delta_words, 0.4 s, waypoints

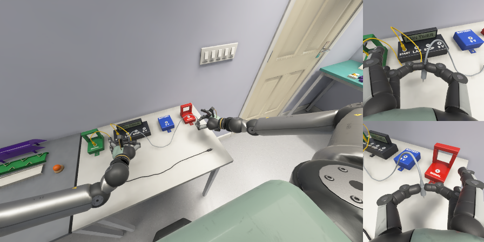R 98 584 546, -73 43 53, 57 -3 82, 4, tips 0 -14 127, 23 77 145, 0 8 130, -23 77 145. L -268 564 381, -20 44 87, 98 13 16, 0, tips 0 11 129, 23 -84 142, 0 -5 131, -23 -83 142. Base. Camera 1478, 0 73 68, 100 0 0

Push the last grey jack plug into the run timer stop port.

R left 20 away 40 tipaway 5 cw 12 tipleft 7 close 4t500518486i500500500m500472478r500501500 L right 10 up 10 away 60 tipaway 9 ccw 14 tipleft 3 open 1t500481486i500503502m500528475r500502501 B500500500
